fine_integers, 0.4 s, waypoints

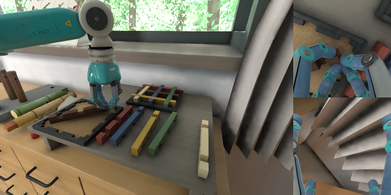R 456 -246 180, 78 18 -59, 20 -98 -4, 126, tips 0 -73 123, 72 0 123, 0 72 123, -72 0 123. L 471 230 121, 1 0 -100, 90 -44 0, 0, tips 0 6 120, 21 0 121, 0 -7 120, -6 0 119. Base. Camera 167 26 317, 86 26 -44, 29 -96 0
45630,-24559,17966,-26880,-2396,-13516,12610,0,-7259,12320,7241,0,12326,0,7241,12326,-7240,0,12327,47111,22988,12150,26629,16653,100,0,0,568,11981,2085,0,12131,0,-746,12037,-582,0,11909,0,0,0

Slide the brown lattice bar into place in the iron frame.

45640,-24557,17959,-26880,-2397,-13516,12610,0,-7253,12323,7235,0,12329,0,7235,12329,-7235,0,12329,47078,22959,11810,26635,16614,99,0,0,-319,11395,284,0,11231,0,750,11038,724,0,11096,15,1,-4
